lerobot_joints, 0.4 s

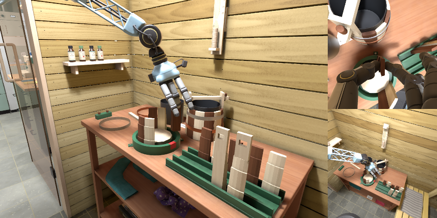R joints 4 54 -59 100 55 38 75, 572 -561 963, 5 -35 -94, -93 -35 8, 5, tips 0 -16 175, 30 94 177, 0 12 177, -30 97 176. Torso joints 526. Camera -203 -622 1191, 94 14 -31, 14 -99 0
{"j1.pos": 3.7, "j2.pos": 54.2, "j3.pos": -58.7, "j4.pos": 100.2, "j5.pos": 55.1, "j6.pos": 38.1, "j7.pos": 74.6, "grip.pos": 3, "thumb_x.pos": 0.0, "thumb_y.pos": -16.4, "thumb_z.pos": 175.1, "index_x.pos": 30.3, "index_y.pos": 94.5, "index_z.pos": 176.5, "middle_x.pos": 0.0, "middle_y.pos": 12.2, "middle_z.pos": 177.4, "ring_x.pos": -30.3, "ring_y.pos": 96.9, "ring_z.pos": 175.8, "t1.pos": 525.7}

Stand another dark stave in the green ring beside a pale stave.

{"j1.pos": -1.8, "j2.pos": 66.1, "j3.pos": -69.4, "j4.pos": 91.3, "j5.pos": 52.2, "j6.pos": 53.4, "j7.pos": 112.6, "grip.pos": 0, "thumb_x.pos": 0.0, "thumb_y.pos": -3.0, "thumb_z.pos": 169.4, "index_x.pos": 30.3, "index_y.pos": 94.4, "index_z.pos": 176.6, "middle_x.pos": 0.0, "middle_y.pos": -7.2, "middle_z.pos": 168.0, "ring_x.pos": -30.3, "ring_y.pos": 96.5, "ring_z.pos": 176.0, "t1.pos": 526.1}
